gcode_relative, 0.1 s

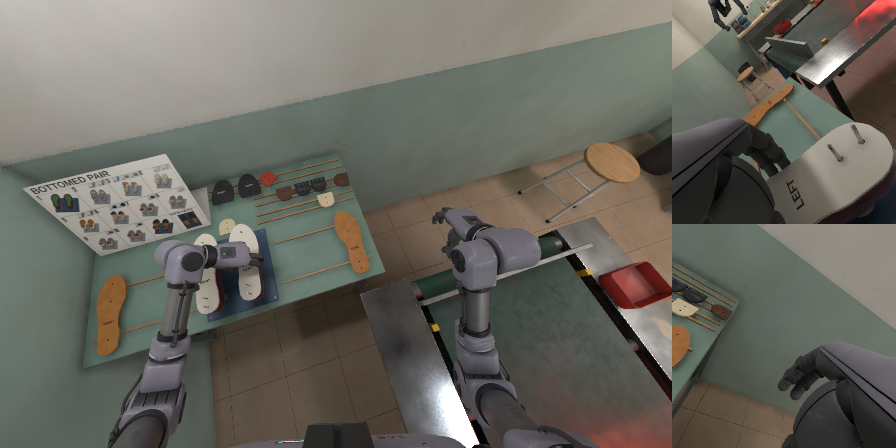R 430 -310 1057, 0 0 -100, 100 0 0, 71, tips 15 4 125, 24 89 125, 5 89 125, -11 40 66, -27 38 59. L 393 282 920, 3 1 -100, -21 98 1, 60, tips 15 -10 125, 24 -84 126, 5 -85 125, -12 -43 56, -28 -40 51. Base. Camera 218 -2 1652, 39 -2 -92, -4 -100 0

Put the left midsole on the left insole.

T2 G91 G1 X0.0 Y0.0 Z0.0 A0.0 B0.0 C0.0 S61.5
T2 M100 (thumb) 0.3 0.9 0.0
T2 M100 (index) 0.1 -1.5 0.1
T2 M100 (middle) 0.0 -1.6 0.2
